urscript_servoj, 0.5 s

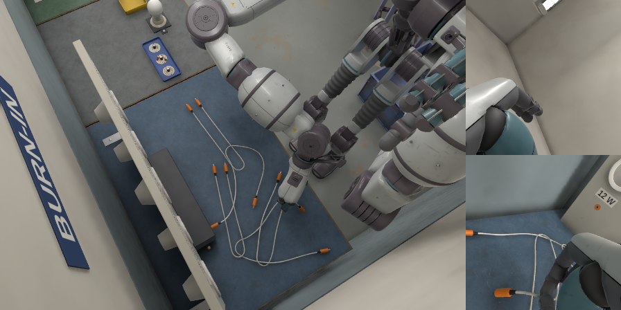R joints 102 15 -105 113 34 -75 92, 575 184 864, 0 2 -100, 94 33 1, 0, tips 24 52 134, 28 67 136, 9 56 79. L joints 93 15 5 128 18 -87 6, 641 270 1645, 96 -6 -27, -26 2 -96, 119, tips 21 14 152, 30 -130 154, 6 -130 154. Torso joints 481. Base. Camera 912 285 2021, -23 -27 -94, -79 62 2
servoj([1.7825, 0.2686, -1.8405, 1.9756, 0.5991, -1.3025, 1.5981]) # right
rq_move(255) # right
set_thumb([0.024, 0.052, 0.134]) # right
set_index([0.028, 0.067, 0.136]) # right
set_middle([0.009, 0.056, 0.079]) # right
servoj([1.6275, 0.2637, 0.0892, 2.2387, 0.3194, -1.5123, 0.1091]) # left
rq_move(0) # left
set_thumb([0.021, 0.014, 0.152]) # left
set_index([0.030, -0.130, 0.154]) # left
set_middle([0.006, -0.130, 0.154]) # left
set_torso([0.481])
set_base([0.000, 0.000, 0.0000])

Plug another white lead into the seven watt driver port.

servoj([1.7356, 0.4135, -1.8530, 2.1900, 0.5526, -1.5963, 1.9065]) # right
set_thumb([0.029, 0.079, 0.115]) # right
set_index([0.034, 0.042, 0.117]) # right
servoj([1.6337, 0.2642, 0.0878, 2.2374, 0.3183, -1.5150, 0.1097]) # left
set_thumb([0.021, 0.013, 0.152]) # left
set_torso([0.479])
set_base([0.000, 0.000, 0.0001])
